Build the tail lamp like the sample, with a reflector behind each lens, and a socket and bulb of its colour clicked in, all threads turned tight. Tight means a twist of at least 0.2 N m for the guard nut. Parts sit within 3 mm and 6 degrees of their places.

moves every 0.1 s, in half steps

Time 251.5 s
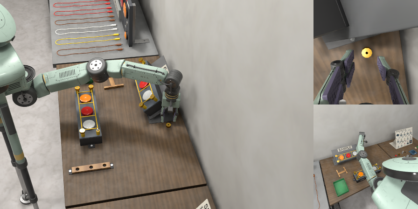C544 R537839574499600499600501492045e450787595

hold
R500500500
hold
R500502498
R500514498502500500500
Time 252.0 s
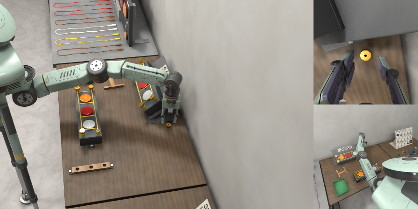C544 R537841574500600500600500491045e450788596

R500528496
R500536496
R502534500
R500526500
R500518500
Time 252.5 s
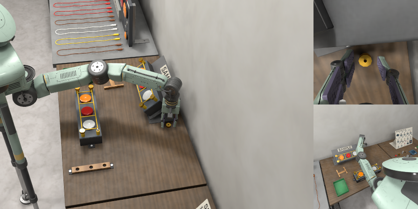C544 R538848573500600501600500492045e451791598

hold
hold
hold
R500500500500500500471
hold
hold
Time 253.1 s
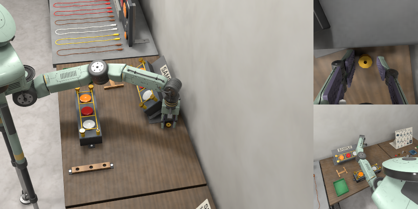C544 R538849573500600501600500492040e451792598

hold
hold
hold
hold
hold
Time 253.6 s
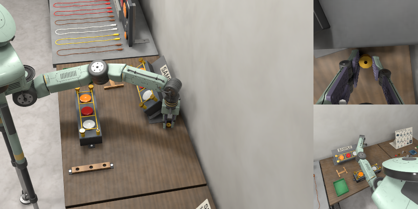C544 R538849573500600501600500492024e451792598

R500496500
R496472498
R486444495e490464506
R461424486e477442531
R435426479500502500500e466434554
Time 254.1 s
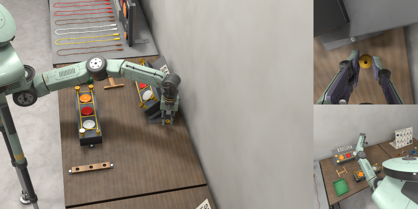C544 R534840572501600501600500492024e448785601

R415436472498506502500
R403450470498508504500e459460568
R398458466500508504500e465484566
R398460466500506502500e468492557
R398462464498506502500e468486547
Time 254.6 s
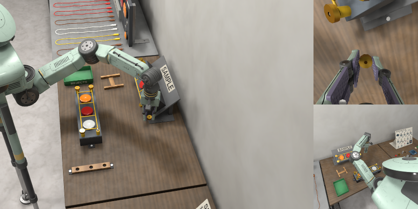C544 R510826564501600501599499486024e438775618

R398462464498508502500e474496541
R396462465500508502500e478496535
R400464466500508502500e475486527
R398462466500508502500e473474519
R398464466500508502500e475472513
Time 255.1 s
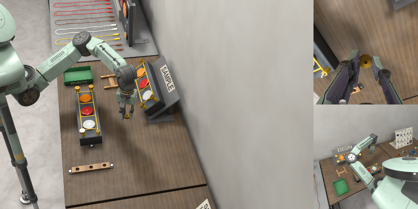C544 R484817555501600501598499479024e430771626

R396464465500508504500e478478511
R396468465498508504500e494502508
R400480464e500508506
R409494468500504502500
R433518477500502502500
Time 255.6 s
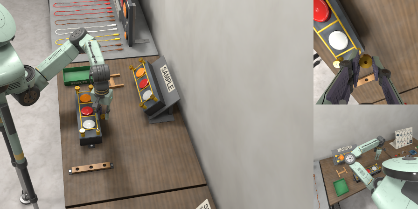C544 R458811546501600501596500473024e427768628

R465536488
R490530496
hold
hold
hold
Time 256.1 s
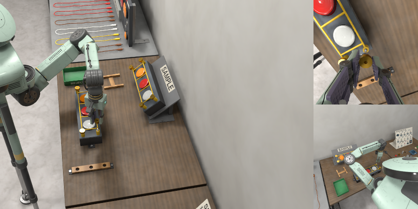C544 R453816544500600500596500473024e428770629

R500524500
R498544498
R498548500
R500536500
R500526500
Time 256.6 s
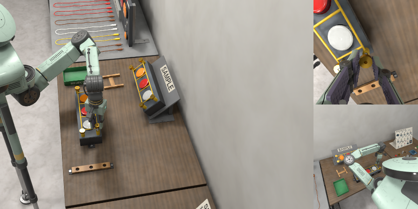C544 R453824544500600500596500473024e429774630

R500522500
R500520500
R500518500
hold
hold
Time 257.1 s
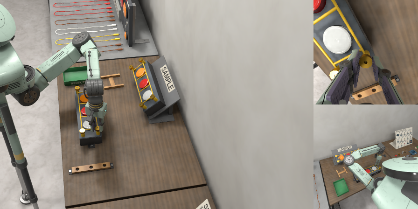C544 R453829544500600501596500473024e430776631

R500502500498550500500
R500500500498600500500e518542501
R500500500498622500500
R500500498500624500500
R502500498500624500500e508518500
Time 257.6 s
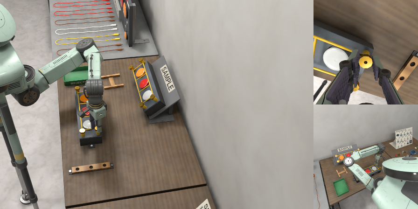C544 R453829544500600501549501413024e434785630

R502500498498626500500e500502500
R502500498498624500500e496494502
R502500498498624500500e496494502
R500500498498626500500e500504502
R500500498498624500500e500504502
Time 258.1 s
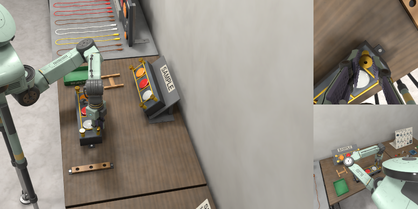C544 R453829544500600501442501419024e434785630

R500500498498624500500e500506504
R500500498498624500500e496494502
R500500498498624502500e502506500
R500500498498626502500e500502500
R500500498498624502500e502506500
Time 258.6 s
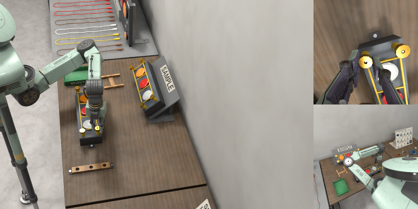C544 R453829544500600500402500518024e434786631

R500500498498622502500e498496500
R500498498498624502500e498494500
R500498498498624500500e500498498
R500498498498622500500e502502498
R500498498498624500500e504506496
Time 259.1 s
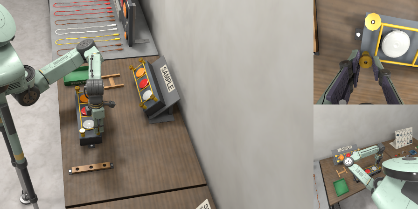C544 R453829544500600500473500596024e434785631

R500498498498624500500e498496500
R500498498498626500500e500500500
R500498498498622500500e500500500
R500498498498616500500e502506500
R500498500498574500500
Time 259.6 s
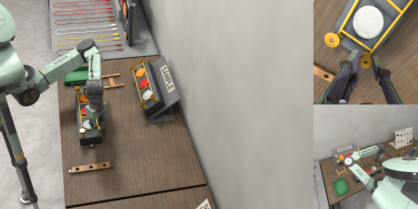C544 R453829544500600501573499568024e434786630

R500498500498522500510
R500498500500454500507e492480502
R500500500500404502500e482458503
R500500500500380502500
R500500500500376500500
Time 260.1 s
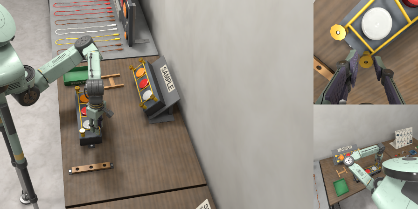C544 R453829544500600500537500593031e431780631

R498500500500376500500e488476503
R498500502500374500500e496496502
R500500500500378500500
R500500500500376500500e500502500
R500500500500378500500
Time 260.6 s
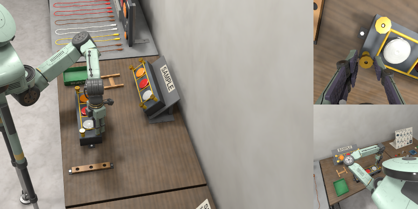C544 R453829544500600500433500574031e429776631

R500500500500376500500e502504500
R500500500502374502500e502500498
R500500498500374502500e502502498
R500500500500376500500e502506500
R500500500502376500500e502502500
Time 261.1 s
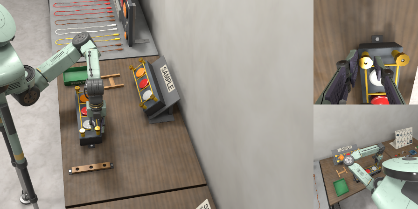C544 R453829544500600499404500472031e430777631

R500500500502374500500e502500498
R500500500500376500500e500500500
R500500500500374500500e496494500
R500500500500374500500e500500500
R500500500500374500500e504506498
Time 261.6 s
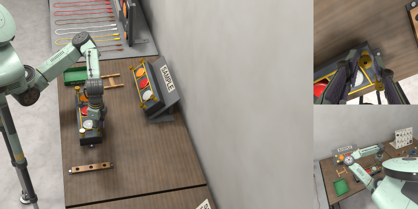C544 R453829544500600500484500401031e429776631

R500500500500376500500e502502500
R502500500500376500500e502502498
R500500500500376500500e498496498
R500500500500376500500e502502498
R500500502500382500500
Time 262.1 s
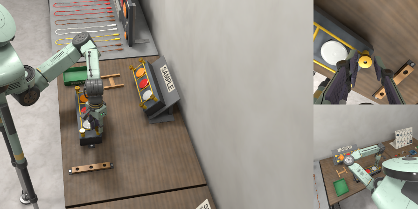C544 R453829544500600500582500443031e430776631

R500500500500424500500
R500500500500478500485
R500500498500546500500
R500500500500596500500
R500500500500622500500
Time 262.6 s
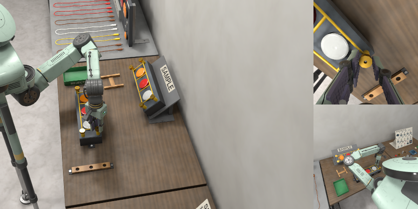C544 R453829544500600500582500442025e431779631

R500500500500624500500e524552495
R500500500500624500500e508518498
R500500500500622500500e504510498
R500500500500622500500e500500500
R502500500500626500500e500500500
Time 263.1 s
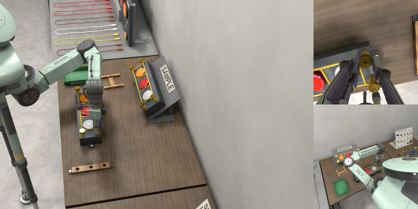C544 R453829544500600500484500401024e434786631

R502500498498624500500e498496500
R502500498498624500500e500504502
R502500498498622500500e500500500
R502500498498626500500e498496500
R502500498498628500500e500502500
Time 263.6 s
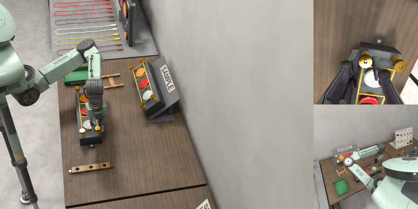C544 R453829544500600500404500472024e434785631

R500500498498624500500e498496500
R500500498498622500500e502506500
R500500498498626500500e500500500
R500500498498624502500e502504498
R500500498498624502500e498496500
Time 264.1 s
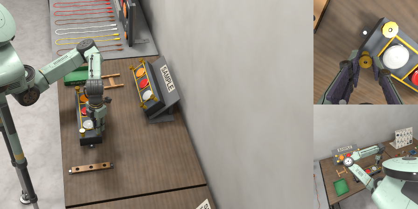C544 R453829544500600500434500575024e434786631

R500500498498622500500e502504498
R500498498498624500500e502502498
R500498498498624500500e500498498
R500498498498624500500e500498498
R500498498498624500500e506512498
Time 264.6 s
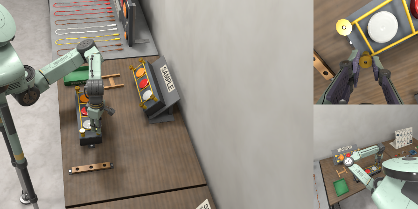C544 R453829544500600501539500592024e434786630

R500498498498614500500e500500500
R500498498498576500500
R500498498498532500500
hold
hold
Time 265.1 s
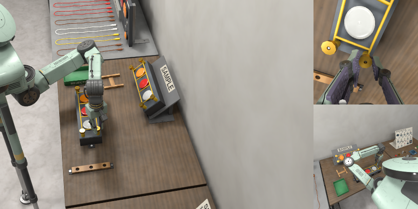C544 R453829544500600500582500557024e434786630

R500498500500448500510e488472503
R500498500500398500507
R498500500500378500500e474446505
R498500500498376500500e482466503
R500500500500376500500e488480503
